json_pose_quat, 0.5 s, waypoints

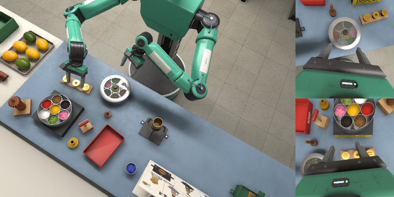R 731 -217 152, 50 10 -86, 18 -98 -1, 70. L 517 -17 181, 48 -18 -86, -34 -94 0, 80. Base. Camera 1011 307 1194, -37 -12 -92, -50 86 9
{"right": {"position": [0.731, -0.217, 0.152], "rotation": [0.027, -0.960, -0.087, -0.263], "gripper": 0.070}, "left": {"position": [0.517, -0.017, 0.181], "rotation": [0.048, 0.950, -0.168, 0.260], "gripper": 0.080}, "base": [0.000, 0.000, 0.000]}

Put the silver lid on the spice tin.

{"done": true}
